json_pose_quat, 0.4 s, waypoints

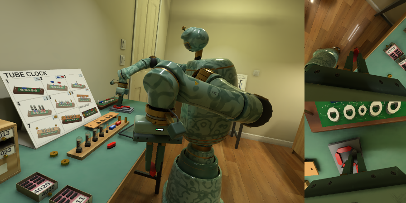R 578 -107 36, 7 1 -100, -6 -100 -1, 13. L 290 659 111, 1 0 -100, 98 19 1, 13. Base. Camera 287 1032 365, 6 -97 -24, -99 -9 11
{"right": {"position": [0.578, -0.107, 0.036], "rotation": [0.004, -0.999, 0.032, -0.033], "gripper": 0.013}, "left": {"position": [0.290, 0.659, 0.111], "rotation": [0.006, 0.635, 0.772, 0.004], "gripper": 0.013}, "base": [0.000, 0.000, 0.000]}

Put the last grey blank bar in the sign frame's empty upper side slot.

{"right": {"position": [0.580, -0.107, 0.032], "rotation": [0.004, -0.999, 0.032, -0.001], "gripper": 0.009}, "left": {"position": [0.290, 0.658, 0.110], "rotation": [0.005, 0.635, 0.772, 0.003], "gripper": 0.009}}
